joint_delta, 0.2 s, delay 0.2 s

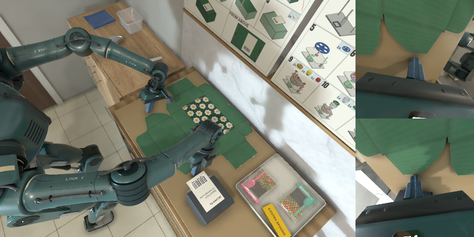R joints 97 27 -124 50 -72 93 -76, 546 -339 26, -31 -23 -92, 95 3 -33, 0. L joints 97 -4 -125 46 -44 85 -44, 508 4 24, -34 -3 -94, -93 -11 34, 0. Torso joints 356. Base. Camera 354 -522 815, 27 46 -85, 88 -47 2

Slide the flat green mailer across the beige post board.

R533573516674516474582501 L543563501673491431563501 B500500500
